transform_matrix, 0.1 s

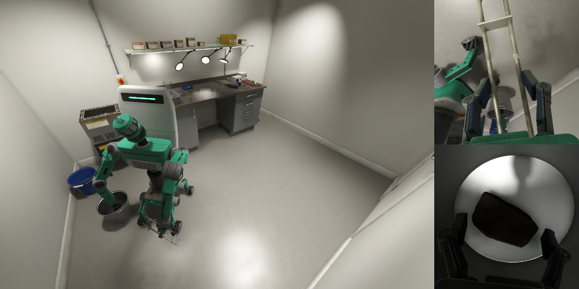R 181 -471 28, 0 1 -100, 50 -87 -1, 107. L 458 259 526, -3 -27 -96, 100 -9 0, 50. Base. Camera 852 707 1665, -78 -13 -61, -16 99 0
right matrix: 0.867 0.498 -0.003 0.181 0.498 -0.867 0.005 -0.471 0.000 -0.006 -1.000 0.028; gripper: 0.107
left matrix: 0.086 0.996 -0.027 0.458 0.958 -0.090 -0.273 0.259 -0.274 -0.002 -0.962 0.526; gripper: 0.050
base: 0.000 0.000 0.000

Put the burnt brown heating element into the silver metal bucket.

right matrix: 0.867 0.498 -0.003 0.181 0.498 -0.867 0.005 -0.471 0.000 -0.006 -1.000 0.039
left matrix: 0.086 0.996 -0.027 0.458 0.958 -0.090 -0.272 0.259 -0.273 -0.002 -0.962 0.526; gripper: 0.041
